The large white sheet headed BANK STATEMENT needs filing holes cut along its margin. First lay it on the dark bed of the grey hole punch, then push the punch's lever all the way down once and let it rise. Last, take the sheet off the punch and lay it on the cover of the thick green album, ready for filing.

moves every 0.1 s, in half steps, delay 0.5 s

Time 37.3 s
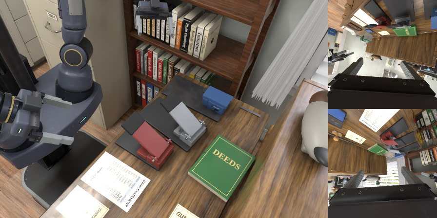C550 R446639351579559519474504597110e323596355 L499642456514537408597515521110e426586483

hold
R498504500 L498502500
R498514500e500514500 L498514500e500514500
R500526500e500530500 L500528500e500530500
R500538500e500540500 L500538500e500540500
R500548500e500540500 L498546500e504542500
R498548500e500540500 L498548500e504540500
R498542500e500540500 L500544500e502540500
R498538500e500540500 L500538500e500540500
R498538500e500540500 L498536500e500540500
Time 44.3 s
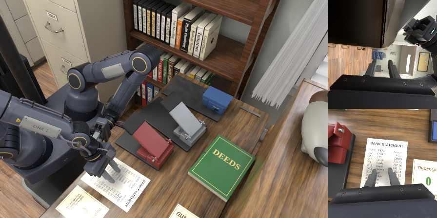C550 R466725352541590484463500407033e384620360 L437727379468500405500400500033e489657437

R456512525 L498498500
R456512523502502504500
R458512523
R471512514
hold
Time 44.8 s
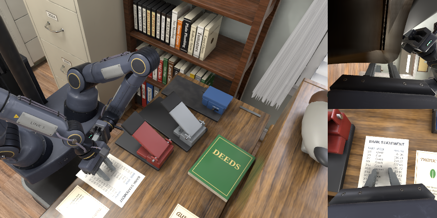C550 R458726357542589483463500407033e377618362 L437727377468500405500400500033e489657436

hold
R490474499 L498498500500500500467
R488438495
R493412493
R493412493
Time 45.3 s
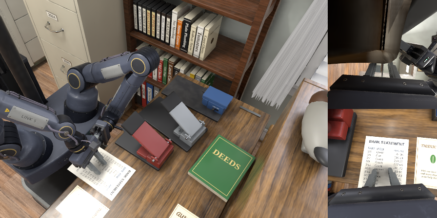C550 R451726361542589483463500407033e372618363 L437727377468500405500400500033e489657436

R494412494
R494412494
R494412494
R494418496 L498498502
R496450498 L496482504502508504500
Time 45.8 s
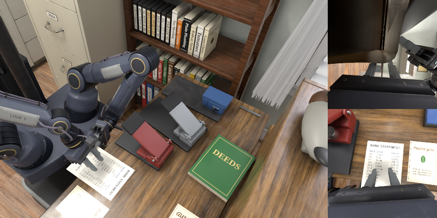C550 R449712360541590484463500407033e358619355 L436727377468500405500400500026e489657436

R498484500 L494464506505516510500
L492448505507520517500
L489438507508522523500
L489432509512520527500
R502500504 L493434513514516527500
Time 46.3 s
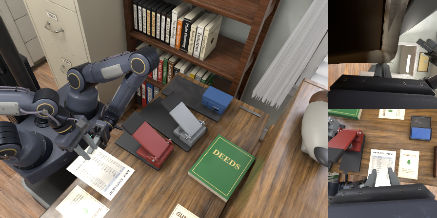C550 R448690358541590484463500407033e349621351 L436727377468500405501400500001e487654437

R510500521498500498500 L496434520516514529500
R523498540498502496500 L502436530516512531500
R535498559498504494500 L512440549516508531500
R542498572496504494500 L523446566516504529500
R546498580496504494500 L532456581512502523500
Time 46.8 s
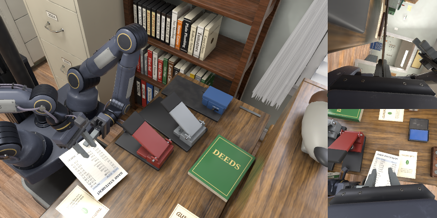C550 R448689358540590484463500407033e350621351 L434711379451500413520403489001e472634451

R546498580496504494500 L541470590507500515500
R546498578497502492500e552492556 L545482594504500506500
R546498578497502492500 L547492594
R544498578498504494500 L549502594496500496500
R546498576498504494500 L551508592495500490500
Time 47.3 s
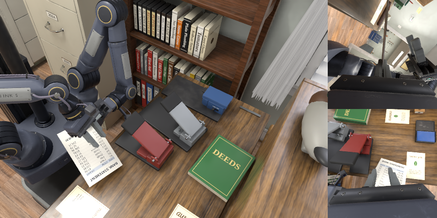C550 R457689373544588480460499408033e362618359 L438695392444499417543414472001e453624471

R546498576497504492500 L551514592493500485500
R544498576497502492500 L551520590491500483500
R544500578497502492500 L553526588490500479500
R544504576499504492500 L551534584490500475500
R544512576498504494500 L552544580488498471500e568538501
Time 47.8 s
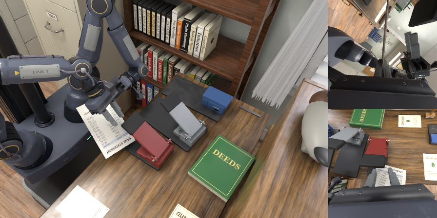C550 R470689394548585476457499410033e377617375 L451693418445500417545416470001e449624478

R542522572498502494500 L550550572486496469500
R539536565498502494500 L550560558487492467500
R537550561 L547568546485490467500
R532562551498500496500 L540566525484490475500
R527568544 L537562511483492481500e549562534
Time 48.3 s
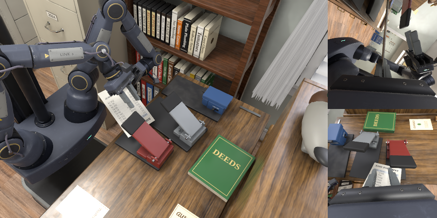C550 R484690416552580472453500412033e390623394 L466700443445504416528407477001e463631479

R517562533500500498500 L530550502483494489500e533554541
R510550521 L522534500486496495500e523548536
R503528510 L512518497492498497500e512528521
hold
L496498498500498500500
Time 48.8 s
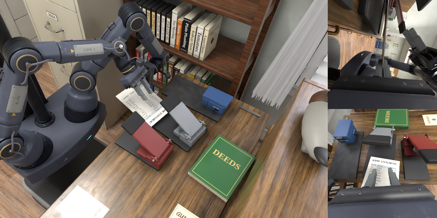C550 R495703432555578469452499412033e402633409 L479717455453506412504400492001e479646485

hold
R498500500 L498498500500500500532
R500512500
R498526500
R498532498
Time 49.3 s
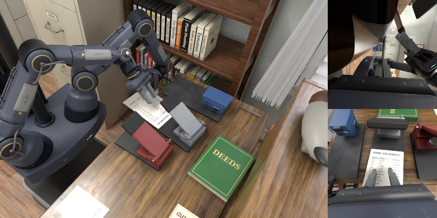C550 R497712436555578469452500412033e404637413 L484723455456500410500400500001e482652490

R498530500
R498532500
R498528498
R507516493
R513506485
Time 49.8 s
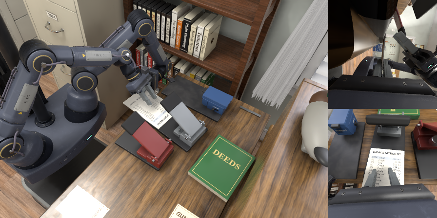C550 R497716437555578470452500412033e405639414 L483723455456500410500400500020e482652490

R522506476
R530506470
R532506470
R530506470
R531506468
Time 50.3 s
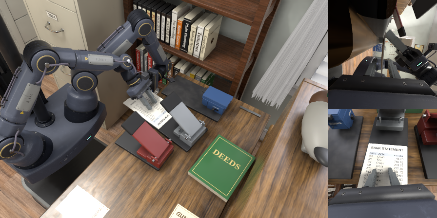C550 R498722436555578470452500412033e407641416 L483723455456500410500400500033e482652490

R531506468
R533506468
R530506470
R526506474
R520506479
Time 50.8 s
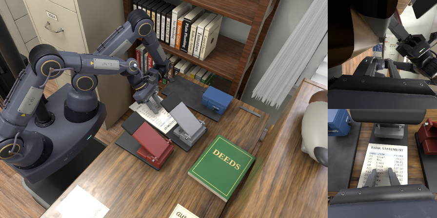C550 R506722429555578470452500412033e413642412 L483723455456500410500400500033e482652490

R509506487
hold
hold
R496478498
R494448500
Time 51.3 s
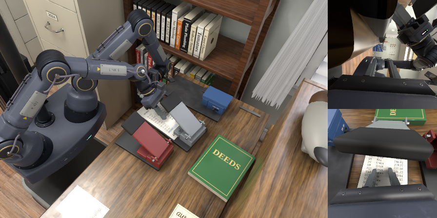C550 R515722422555578470452500412033e418645408 L483723455456500410500400500033e482652490

R485416509 L498498500
R477398516
R468396524
R470400522
R494412502
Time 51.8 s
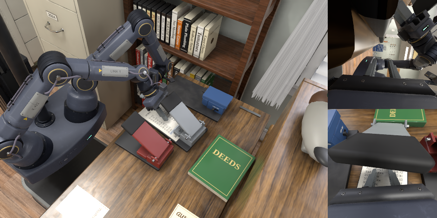C550 R515719422555578470452500412033e417643407 L484723455456500410500400500033e482652490

R522428478
R544466457
R552506452
R526534476
R494544504
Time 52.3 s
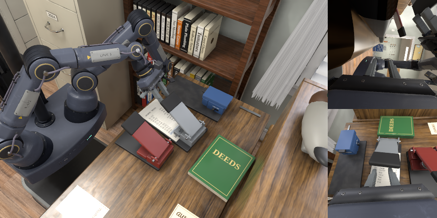C550 R509694426555578470452500412033e410636404 L483723455456500410500400500033e482652490

R479546516
R481550513
R485550509
R487546509
R489544507
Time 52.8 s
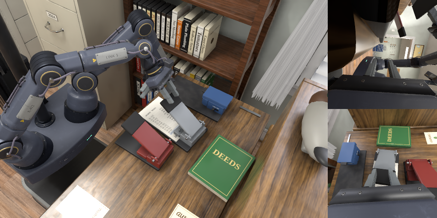C550 R518691418555578470452500412033e415639402 L484723455456500410500400500033e482652490

R490544505
R490548503
R490550501
R492540499
R496524498
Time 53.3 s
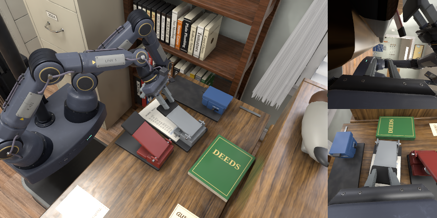C550 R515703422556577470452501412033e414639405 L483723455456500410500400500033e482652490

hold
hold
R500498496
R502476494 Le495500510
R507446489
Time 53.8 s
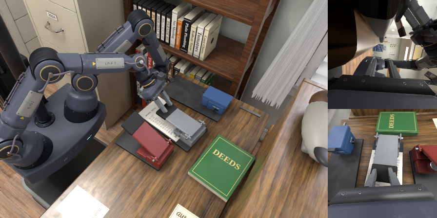C550 R514709422556577469452500412033e414640407 L483723455456500410500400500033e482652490

R511430485 Le493500511
R520424479
R519426483
R492438505
R459464531
R449502540
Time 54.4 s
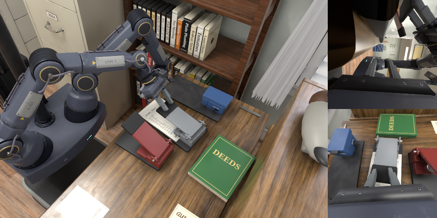C550 R515701421555578470452500412033e414639404 L484723455456500410500400500033e481652492

R457544533 L498500500
R489572509
R515588487
R530598472
R530596472
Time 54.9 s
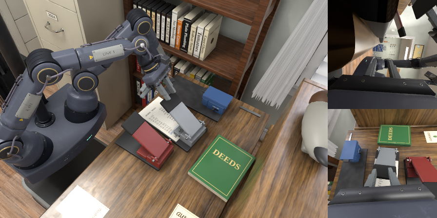C550 R513687423555578470452500412033e410637404 L484723455456500410500400500033e481652492

R515576483
R502556494
R498542500
R498530502
R489514507
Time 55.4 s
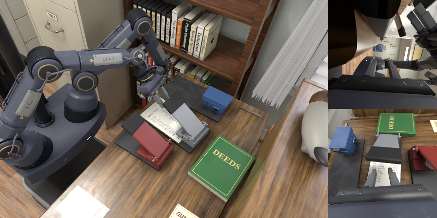C550 R514709423555578469452500413033e415642407 L484724455456500410500400500033e481652492

R477506516
R466506525e487492509 L498500500
R460506529
R457506533
R455506535
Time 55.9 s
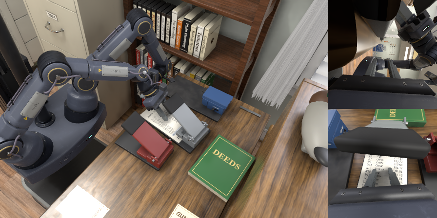C550 R515722422555577469452500412033e417645409 L484724455456500410500400500033e481652492

R457506533
R457506531
R462506527
R470506524
R481506513
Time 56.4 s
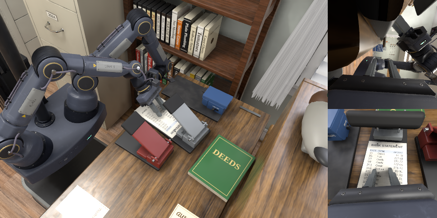C550 R506722429556577469452500412033e411642413 L484724455456500410500400500033e481652492

R490506505
hold
hold
R487506509
R479506514500502502500
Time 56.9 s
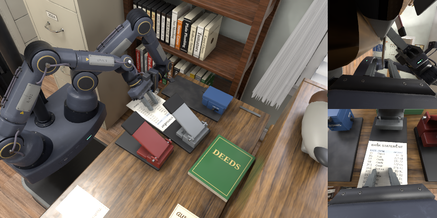C550 R498722436556577469452500412033e406640417 L484724455456500410500400500033e481652492

R481506511
hold
hold
hold
R494478498 L498498500500500500467
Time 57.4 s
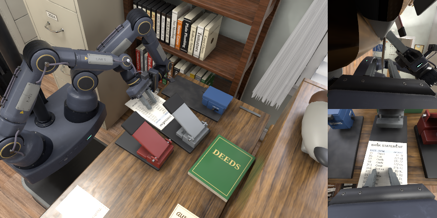C550 R496722438556577469451500413033e405640417 L484724455456500410500400500033e481652492

R491450491
R484422477
R475414464
R468416447
R463428435
R460434429
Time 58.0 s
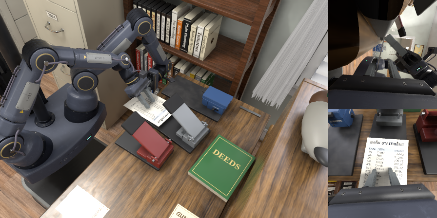C550 R495719438555578469451499413033e403638416 L484724455456500410500400500033e481652492

R456438426 L500496502502498498500
R454444422500500502500 L509478513504492494500
R450450418502498504500 L522454526505484488500
R451460416502496504500 L537436535509478485500
R449466414502496504500 L549424536513472485500
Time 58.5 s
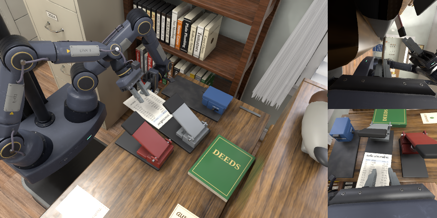C550 R487698425555578469451500413033e391625400 L484724455456500410500400500001e481652492

R447474414502496506500 L560420527515470485500
R445482413503496508500 L569422520517472487500
R445486413503494508500 L576426506519472489500
R445488411503492508500 L583432495523472492500
R445490413503494508500 L584440483522472496500
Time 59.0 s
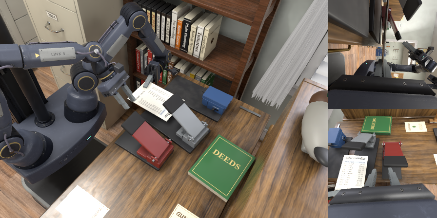C550 R475685403554579472454500411033e376617379 L490713462469509405492401493001e470641492

R445492413503494508500 L588446473522472500500
R445492413503494510500 L589456461524472504500
R443490411503494510500 L588464451524472506500
R445488413503494508500 L583476440521472508500
R445490411501494508500 L580482430519472512500
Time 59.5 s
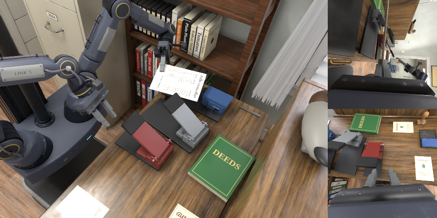C550 R460680379550584478459500409033e358618358 L511693464496530405486405471001e457630487

R454492426501494508500 L571492419519472516500
R464494445502496506500 L559500412517470515500
R480496470 L543504407515472513500
R493498491500500500500 L532504402513476513500
L520504397511478513500
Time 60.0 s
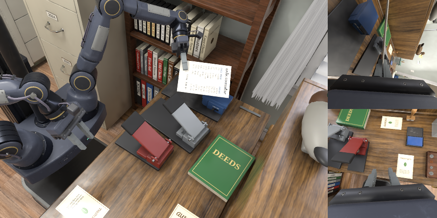C550 R445678355544588484465500406033e341625346 L535683451517550415502414449001e454627482

L509504392509478511500
L500500394509480507500
L498498396510484503500
R498498500 L496498395508484499500
L496500397508484497500
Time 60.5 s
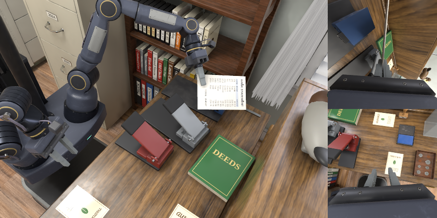C550 R438677345542590486468500405033e336627345 L549683426528565429528424442001e457626475

L496502395508484495500
L500510398511482493500
L502520400511480491500
L504530402509478489500
L507542412509476487500
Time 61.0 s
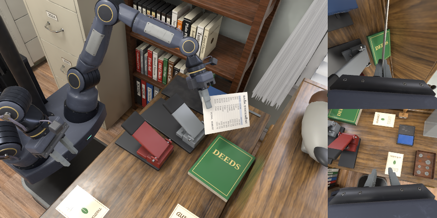C550 R438677345541590486468500405033e336627345 L549683397537572441542430441001e458625463

L508550420509476487500
L505554434507476489500
L502550450505480490500
L499542464504484496500
L496534474504488500500
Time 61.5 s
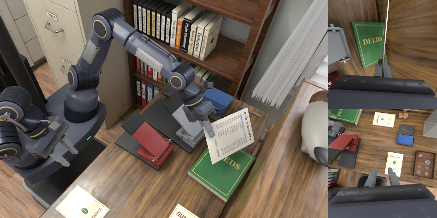C550 R438677344541590486468500405033e336627345 L550689369552573456547433443001e458628437

L497520488
L498504498500498500500
hold
hold
hold
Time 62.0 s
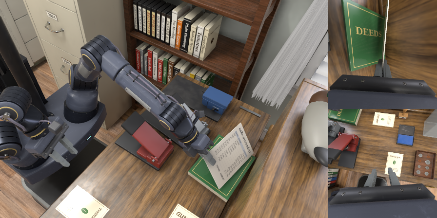C550 R438677344542590486468500405033e336627345 L551702354564572472553433448001e453637414

hold
L500500504
R500498504
hold
L500498504500500502500
hold
L500500502
L498502500500500500540
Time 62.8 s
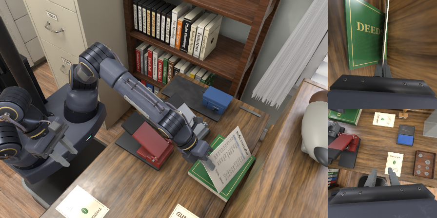C550 R438677345542590486468500405033e336627345 L551704353564572473553433449001e453638413

L498506502500500500540
L498510502500500502540
L500514502500500502540
L500518502500500502540
L500512502500500502540
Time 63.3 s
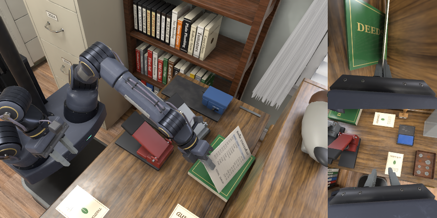C550 R438677345542590486468500405033e336627345 L551704353564572473554433449001e453638413

L498506502500500500540
L498506502500500500540
L498508500500500500540
L500508500500500500540
L498506504
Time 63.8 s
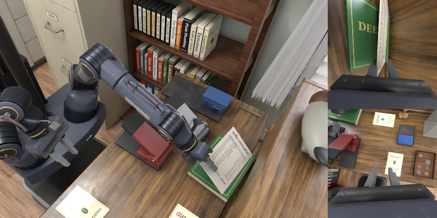C550 R438677345541590486468500405033e336627345 L551707353564572473554433449041e453638412

L493502509
L487498513
L483498515
L482498519
L482498519
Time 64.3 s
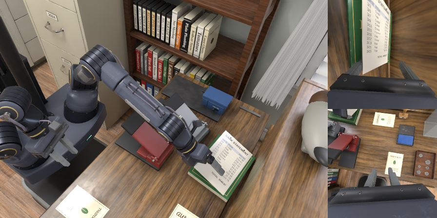C550 R438677345542590486468500405033e336627345 L551710353564572474554433449110e453639411

L480496519
L480490521
L478478522
L476460524
L472442526
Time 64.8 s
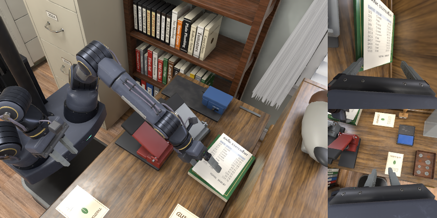C550 R438677345542590486468500405033e336627345 L547710357564572473554433449110e450636413

L468428530
L465422533
L465418535
L467424532
L474438526
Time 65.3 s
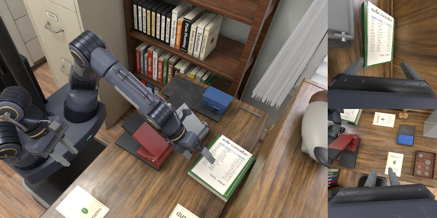C550 R438677345542590486468500405033e336627345 L540701363564572473554433449110e444629421

L483458517
L493480507
hold
L500500502
hold
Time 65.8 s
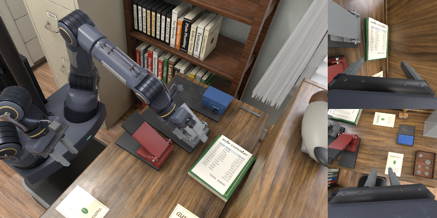C550 R438677345541590486468500405033e336627345 L532681371564572473554433449110e434621434

hold
hold
hold
hold
hold
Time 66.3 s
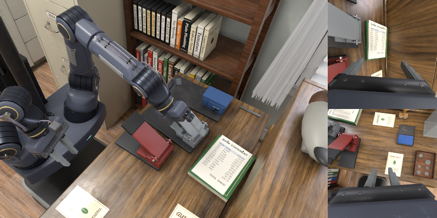C550 R438677345542590486468500405033e336627345 L531679372564572474554433449110e434620436

hold
hold
hold
hold
hold
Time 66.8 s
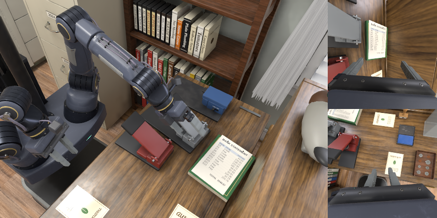C550 R438677345542590486468500405033e336627345 L531679372564572474554433449110e434620436

hold
hold
hold
hold
hold
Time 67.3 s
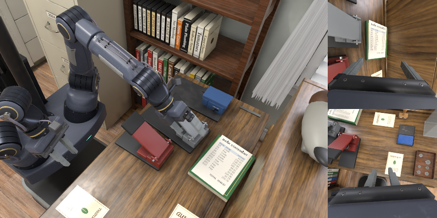C550 R438677345542590486468500405033e336627345 L531679372564572474554433449110e434620436

done
